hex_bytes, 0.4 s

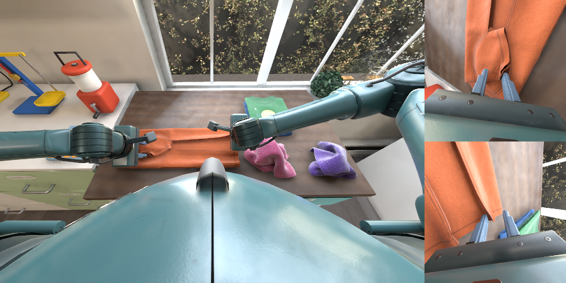R 81 422 345, -2 77 64, 0 -64 77, 33. L -241 415 264, -1 88 47, 2 47 -88, 31. Base. Head 0 54. Camera 1237, 0 81 58, 100 0 0

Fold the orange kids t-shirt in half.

7FC758721800800800AC57FC8CF76F66E80A7FDB03800800800800800
